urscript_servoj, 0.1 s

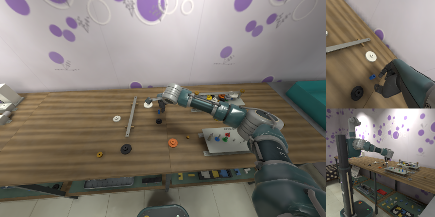R joints 65 33 -76 95 42 -66 50, 612 -34 57, -1 0 -100, 97 25 -1, 11, tips 15 29 124, 15 65 125, 7 43 74, -10 41 66, -21 39 59. Torso joints 673. Base. Camera 133 -8 592, 67 -5 -75, -7 -100 0
servoj([1.1347, 0.5840, -1.3243, 1.6520, 0.7387, -1.1439, 0.8654])
rq_move(227)
set_thumb([0.015, 0.029, 0.124])
set_index([0.015, 0.065, 0.125])
set_middle([0.007, 0.043, 0.074])
set_ring([-0.010, 0.041, 0.066])
set_little([-0.021, 0.039, 0.059])
set_torso([0.673])
set_base([0.000, 0.000, 0.0000])

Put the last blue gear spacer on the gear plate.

servoj([1.1363, 0.5321, -1.3255, 1.5928, 0.7238, -1.1335, 0.8623])
rq_move(226)
set_index([0.016, 0.065, 0.125])
set_middle([0.006, 0.044, 0.074])
set_little([-0.022, 0.039, 0.059])
